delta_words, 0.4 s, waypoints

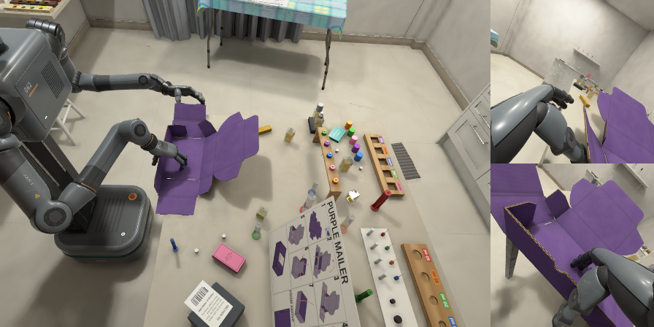R -254 918 681, -10 99 -5, 98 11 16, 95, tips 17 -7 124, 29 101 125, 6 108 123, -17 96 121. L -191 877 979, 50 30 -81, -86 10 -50, 96, tips 16 10 123, 29 -102 125, 6 -102 125, -18 -102 121. Base. Camera 941, 5 80 60, 100 -6 0

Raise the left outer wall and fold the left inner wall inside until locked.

R left 2 down 8 near 1 tipleft 2 close 3t499500500i500500501m500494502r500500500 L right 43 up 4 near 30 tipnear 6 cw 12 tipleft 15 close 1t503504498i500496498m500495499r500495500 B500500500
